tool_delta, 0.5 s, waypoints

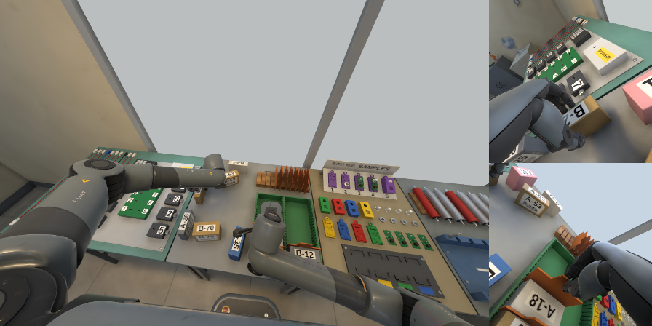R 93 590 259, 19 98 1, 14 -4 99, 0, tips 16 41 123, 24 54 125, 6 54 124, -14 43 57. L -222 671 463, 1 100 -1, 100 -1 -6, 47, tips 17 -15 124, 26 -79 125, 6 -78 125, -13 -40 66. Base. Camera 742, 0 73 69, 100 0 0

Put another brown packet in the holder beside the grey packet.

R500500510500500500501t508536480i498480491m500484491r500500500 L500500500500500500497t499499500i500502500m500502500r500500500
